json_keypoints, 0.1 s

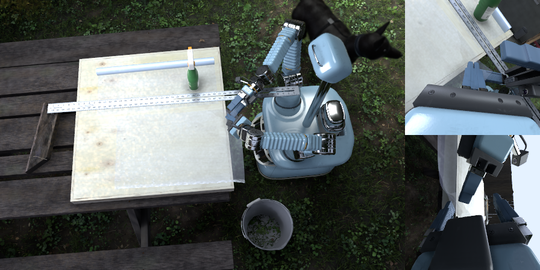R 428 108 856, 74 63 -22, 17 14 98, 94. L 444 130 831, 38 -75 -54, -72 -61 34, 2. Camera 550 877 2429, 1 -39 -92, -100 8 -5
{"right": {"points": [338.4, 31.8, 882.7, 418.2, 99.4, 800.9, 437.1, 115.7, 911.9]}, "left": {"points": [398.9, 220.2, 896.0, 436.6, 123.3, 835.1, 452.1, 136.4, 827.8]}}

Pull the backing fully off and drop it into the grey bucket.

{"right": {"points": [338.5, 31.7, 882.5, 418.5, 99.4, 800.8, 437.1, 115.7, 912.1]}, "left": {"points": [398.8, 219.7, 896.7, 435.8, 122.3, 835.9, 452.8, 136.7, 827.8]}}
